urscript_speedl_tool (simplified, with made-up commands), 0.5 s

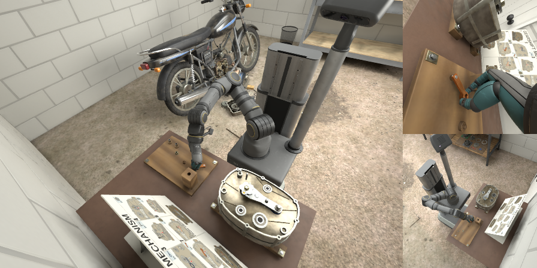R -73 682 444, -33 94 -7, 20 0 -98, 6, tips 13 25 104, 13 50 105, 6 38 53. Base. Camera 695, -4 73 68, 100 6 0

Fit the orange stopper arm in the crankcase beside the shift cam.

speedl(in_tool([-0.009, 0.008, -0.046, 0.00, 0.00, 0.00]), a=5)
rq_move(255)
set_thumb([0.000, 0.000, 0.000])
set_index([0.000, 0.000, 0.000])
set_middle([0.000, 0.000, 0.000])
set_base([0.000, 0.000, 0.000])
